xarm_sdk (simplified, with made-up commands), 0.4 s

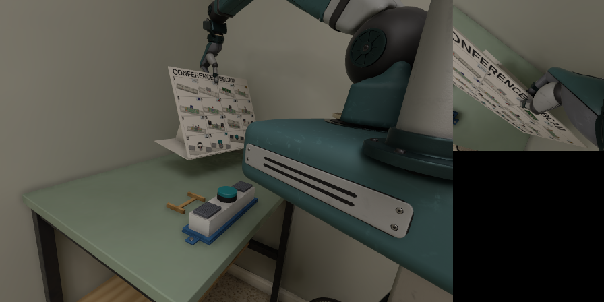R 684 -80 1158, -46 -18 -87, 84 21 -49, 0, tips 15 40 124, 21 51 126, 4 52 125. Base. Camera -107 387 1133, 79 -55 -26, -55 -83 8
arm.set_servo_cartesian([684.2, -79.7, 1158.1, -150.4, 3.1, 105.6])
arm.set_gripper_position(0)
arm.move_thumb(15.2, 39.9, 123.9)
arm.move_index(20.7, 51.3, 125.9)
arm.move_middle(3.7, 52.4, 124.7)
base.move(0.0, 0.0, 0.0)

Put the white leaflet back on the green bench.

arm.set_servo_cartesian([727.8, 6.9, 1152.6, -152.8, 4.2, 114.0])
arm.move_thumb(20.6, 76.1, 103.8)
arm.move_index(18.7, 24.5, 111.6)
arm.move_middle(4.3, 43.0, 119.4)
